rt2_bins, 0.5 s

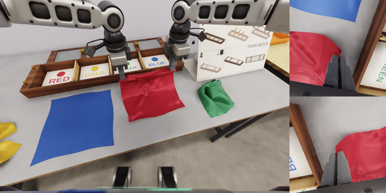R 526 -119 96, 0 0 -100, -97 -26 0, 2. L 470 93 96, 0 0 -100, 97 25 0, 2. Base. Head 0 52. Camera 115 0 414, 61 0 -79, 0 -100 0

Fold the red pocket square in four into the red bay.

0 88 118 115 128 128 128 254 81 116 115 128 128 128 255 128 128 128 128 128
